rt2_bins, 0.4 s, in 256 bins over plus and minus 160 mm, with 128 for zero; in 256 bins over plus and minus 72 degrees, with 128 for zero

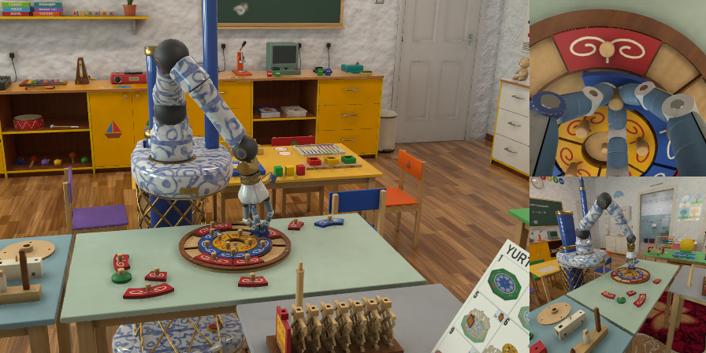R 374 230 799, -10 19 -98, 99 9 -8, 8, tips 0 -13 146, 9 5 146, -11 6 146. Base. Camera 1974 -112 1480, -93 21 -31, 21 98 1

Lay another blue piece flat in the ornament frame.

0 128 128 126 128 127 128 255 128 128 128 128 128 128 128 128 128 128 128 128
